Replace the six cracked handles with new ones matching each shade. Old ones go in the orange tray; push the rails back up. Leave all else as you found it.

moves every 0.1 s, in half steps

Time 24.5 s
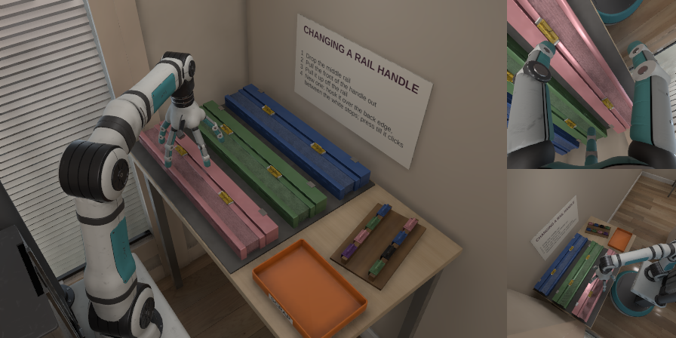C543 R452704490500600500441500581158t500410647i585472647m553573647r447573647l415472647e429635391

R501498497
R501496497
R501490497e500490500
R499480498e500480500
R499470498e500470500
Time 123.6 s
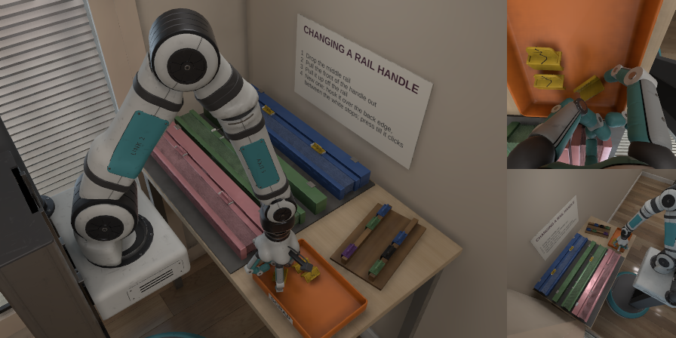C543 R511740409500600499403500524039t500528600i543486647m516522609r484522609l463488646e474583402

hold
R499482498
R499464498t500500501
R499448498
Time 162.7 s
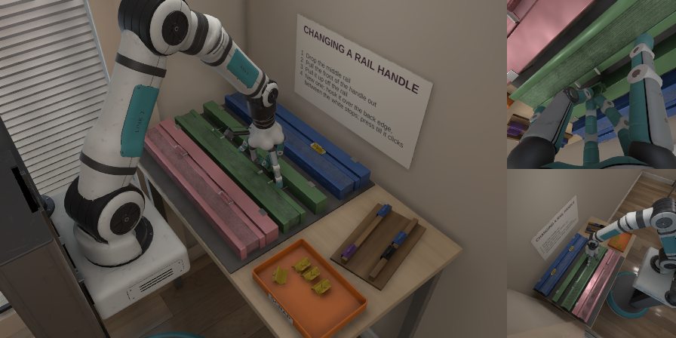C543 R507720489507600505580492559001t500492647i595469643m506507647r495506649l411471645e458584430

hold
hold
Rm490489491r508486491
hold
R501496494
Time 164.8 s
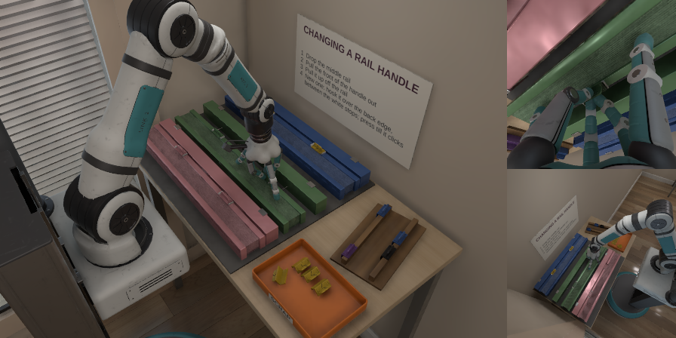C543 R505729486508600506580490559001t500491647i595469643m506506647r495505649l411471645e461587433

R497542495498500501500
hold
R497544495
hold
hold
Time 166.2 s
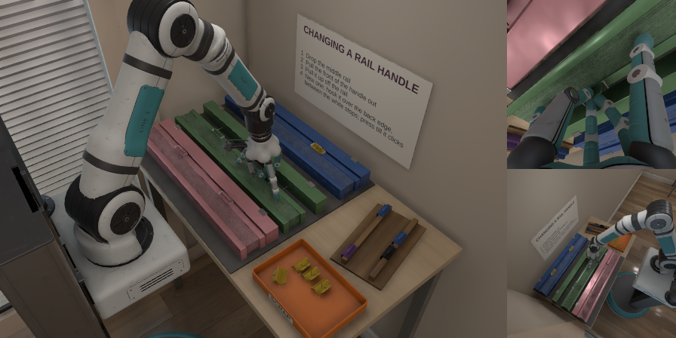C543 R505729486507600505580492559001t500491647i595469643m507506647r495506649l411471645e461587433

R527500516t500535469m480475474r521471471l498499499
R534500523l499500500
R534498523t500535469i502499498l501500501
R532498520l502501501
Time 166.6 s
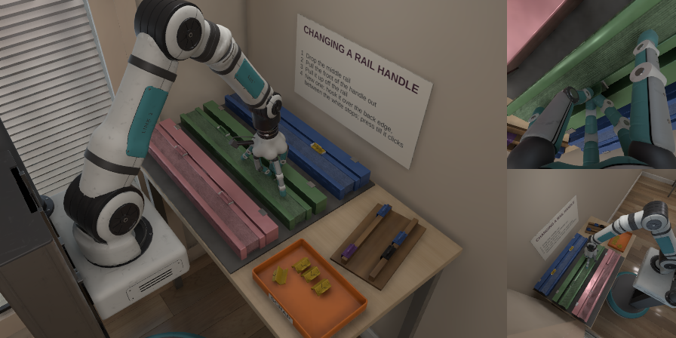C543 R510729489507600505580492559000t500492647i598468641m506505646r496505648l408470644e464590435

R524498515
R515498509
R512498507
hold
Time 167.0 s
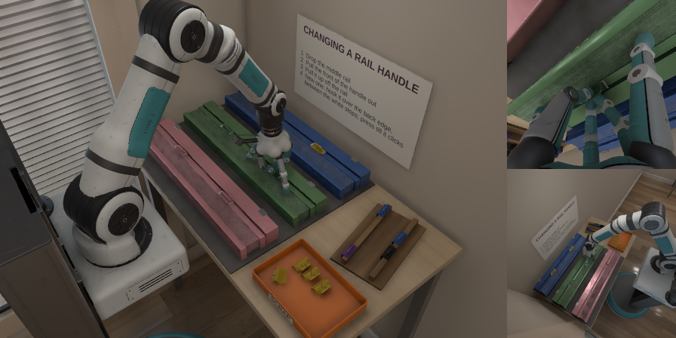C543 R512729491506600505580492559000t500491647i595469643m506505646r496504648l410471645e465591436

hold
R514498507
R517498511
hold
hold
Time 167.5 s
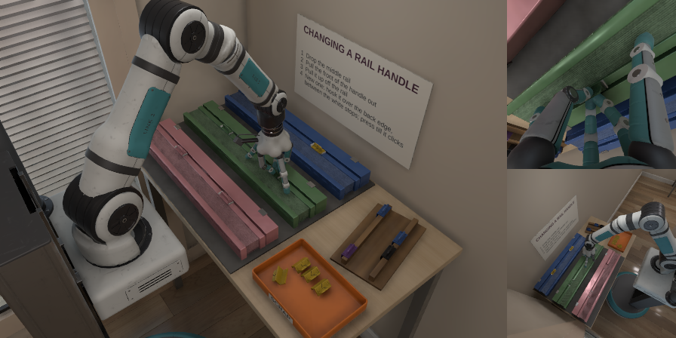C543 R512729492506600504580493559000t500490647i595469643m506504646r496503648l410471645e465591437

R506498501t500529478i504499498m484482482r517479480
R497498495t500511494i501500499m494493495r506492494
R496498493t500499500i499500500m500499500r500500499
Ri499500501m500500499r499500498
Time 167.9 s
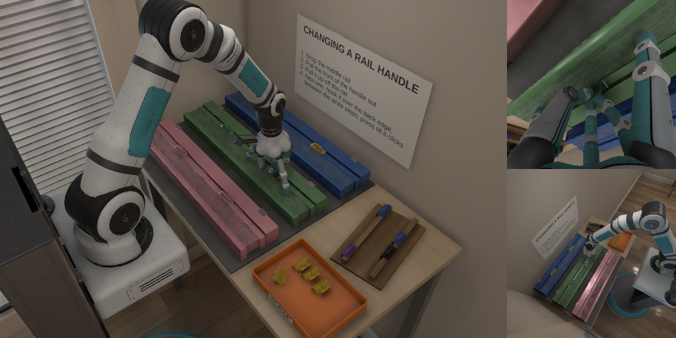C543 R512729491507600505580491559001t500490647i596469643m507506647r495505649l410471645e465590436

Rt500499500
Rt500499500m500500499r500500499
Rt500497499i502499499m501502499r498502499l496499498
Rt500495499i507498495m502504499r496506498l490497494
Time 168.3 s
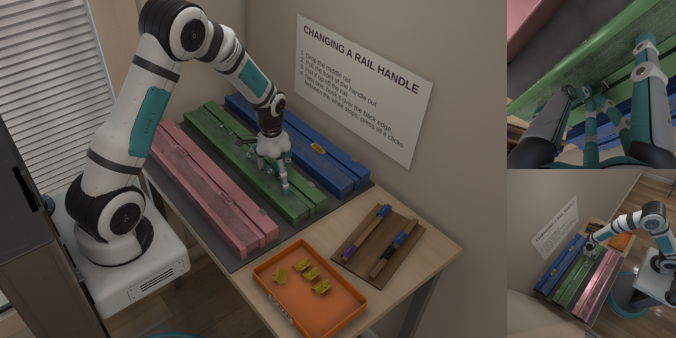C543 R512729491507600505580491559006t500488647i596468642m508507646r493507648l410471645e464590436

Rt500497499i508498494m502505499r497506498l487496492
Rt500499500i511497491m502505500r497505499l487496492
Ri511497492m500502501r500502501l489496492
Ri508497493l490496492
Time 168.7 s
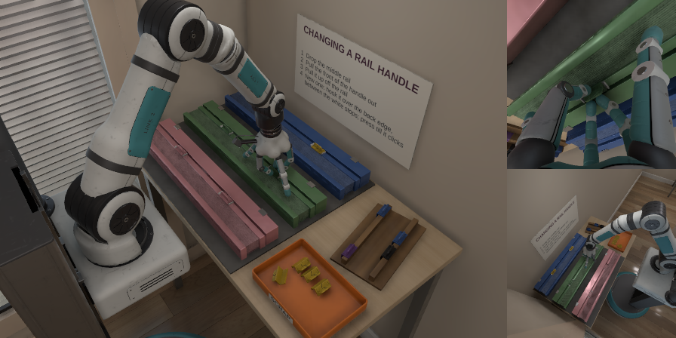C543 R512729491507600505580491559015t500485647i604466637m510512646r490513646l395466636e464590436

Ri505498496r501499501l492497494
Ri506498495
hold
Ri503499497
Rl499500499
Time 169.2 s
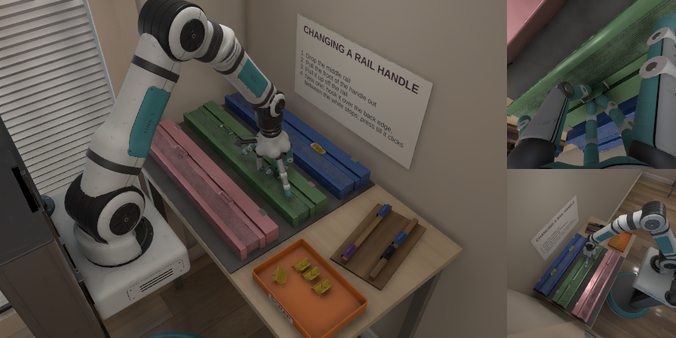C543 R512729491507600505580491559014t500485647i611464631m509512646r491512647l389464631e464590436

R499496498t500498500i502499498m501501500r499501500
R499478498t500495500m503504500r497504500
R503458501t500492500m505507500r495507500l498499498
R523452513t500492500i501500499m505507500r495507500
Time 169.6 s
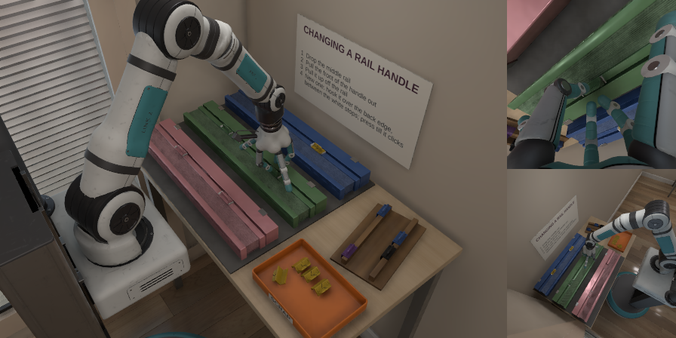C543 R513724492507600505580491559024t500479647i613463629m512516646r488516647l389464631e463588434

R547458531t500495500
R568470549l499500499
R581478557
R586486561
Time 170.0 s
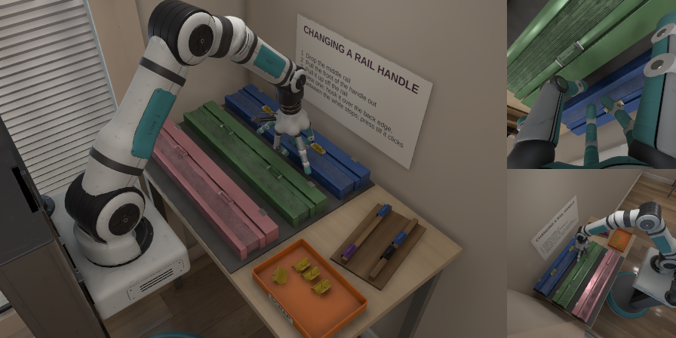C543 R528718503507600505580492559032t500476647i613463629m515520646r486520647l388464630e468593437

R584494559
R578500557l498499498
R568504549
R551506534
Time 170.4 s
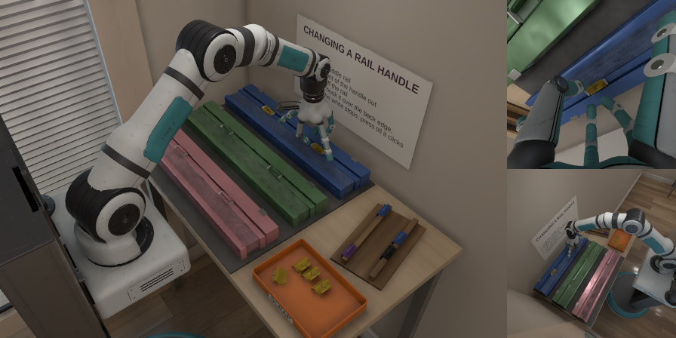C543 R544718515506600505580492559033t500476647i613463629m515520646r485520647l387463629e477607445

R532508520l499500499
R515504509
hold
hold
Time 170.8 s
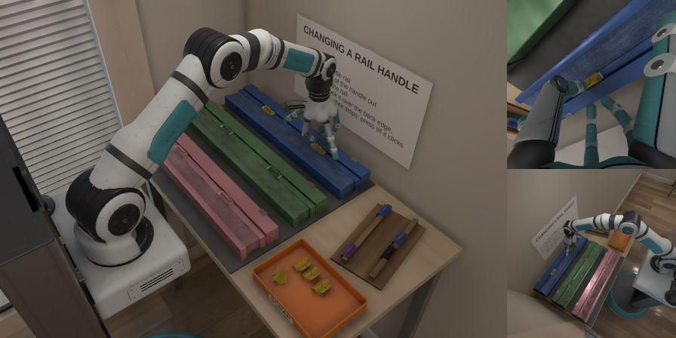C543 R547720517507600505580491559033t500476647i613463629m515520646r485520647l388464630e480612447

hold
hold
R499520498t500502500m499499500r501498500
R499540498t500505500m497497500r503496500
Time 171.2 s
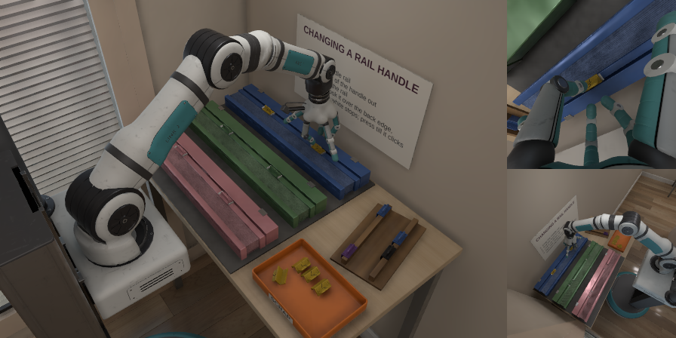C543 R547723517507600505580491559031t500477647i613463629m514519646r486519647l389464631e480613447

R499544496t500505500
R499532496t500505500m497496500r504496500
R499522496t500505500m497496500r504496500
R499512498t500505500m497496500r503495500
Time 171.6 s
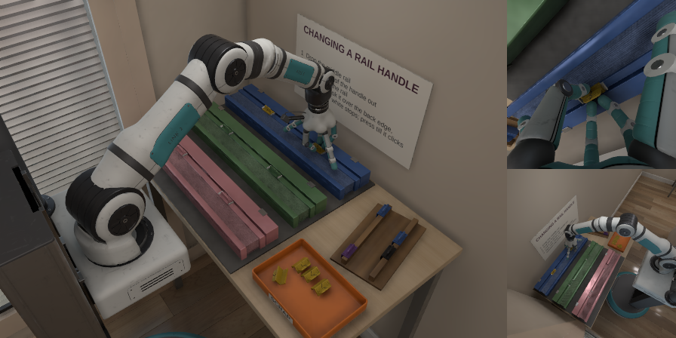C543 R547729517507600505580491559019t500483647i613463629m511515647r490514647l389464631e481616449

Rt500505500m497496500r503495500
Rt500505500m497496500r503496500
Rt500505500m497496500r503496500
Rt500505500m497496500r503496500
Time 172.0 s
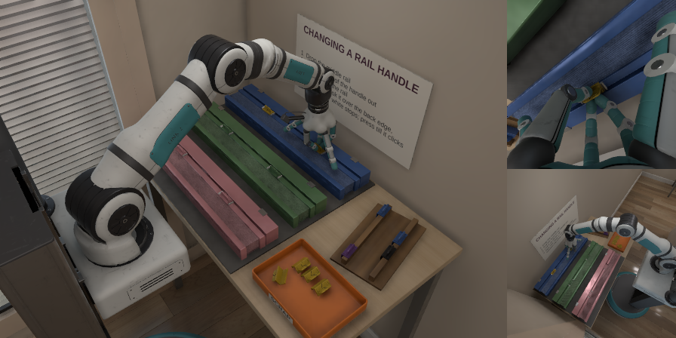C543 R547729518507600506580491559007t500489647i613463629m507511647r493509647l389464631e481617449

Rt500505500m497496500r503496500
Rt500501500m497496500r504495502
Rt500500499m497495500r503498501
Rm495494501r501500498
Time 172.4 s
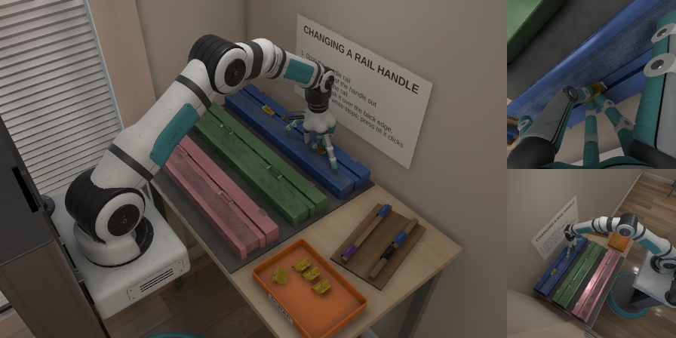C543 R547729518508600506580491559003t500489648i613463629m507507648r495506649l389464631e481617449

Rt500511495i499500501m493492497r506493495l499500499
Rt500524485i496501504m487485486r514483486l501500501
Rt500535472i494502505m482477473r522473475l504501504
Rt500536468i494502506m480474469r523471470l506502505
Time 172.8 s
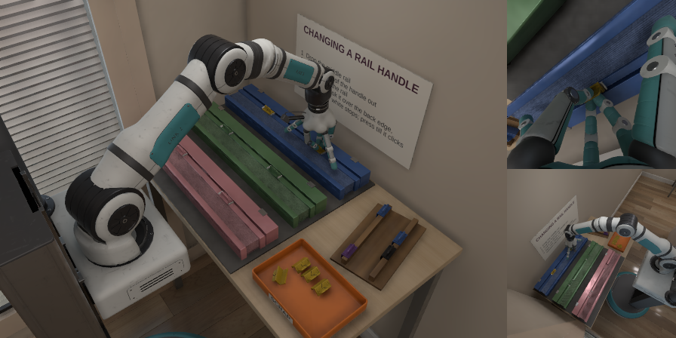C543 R547729518507600506580491559000t500492647i608465633m506506647r495506648l391465633e481617449

R492502491t500535469i494502505m480474471r523470472l507502506
R484502487i494502505m480474472l506502505
R474502479t500534471i494502505r522469472l506502505
R465504473i494502504r522469471l504501503
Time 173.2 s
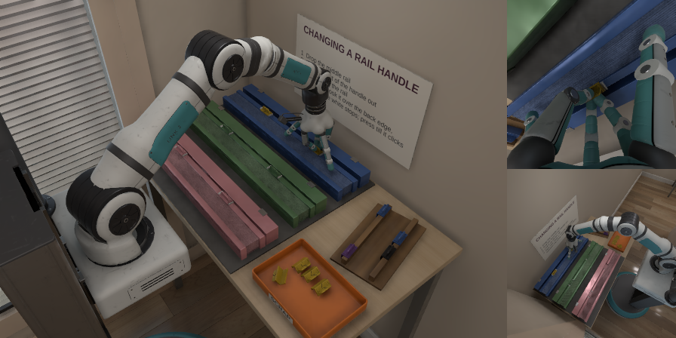C543 R545729516508599506580490559000t500493646i603466638m506506647r496506649l398467638e480614448

R464504471i497501502
R468504473
R475504480i497501502r522468470
R483504485
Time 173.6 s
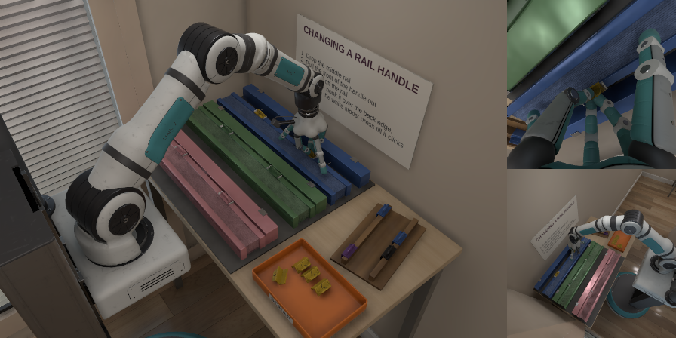C543 R540729512508599506580490559000t500493647i599468640m506506647r496505649l400467640e478609446

hold
R492504491
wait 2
R496500493
R501494497t501533471r522467469
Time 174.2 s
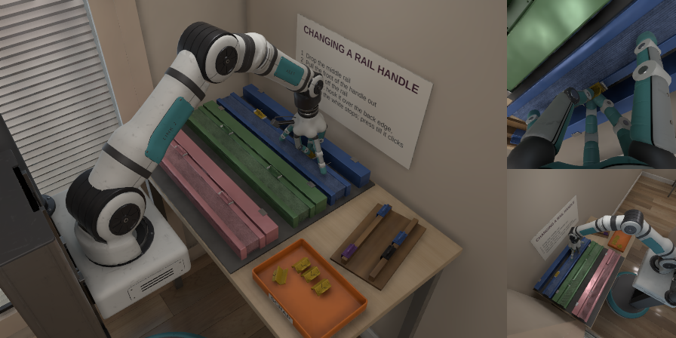C543 R540729512508600505580490559000t500493647i596469642m506506647r496505649l400467640e477609446

R501488497
R498484497
R498482497
Rt501534471m480474473r522467468
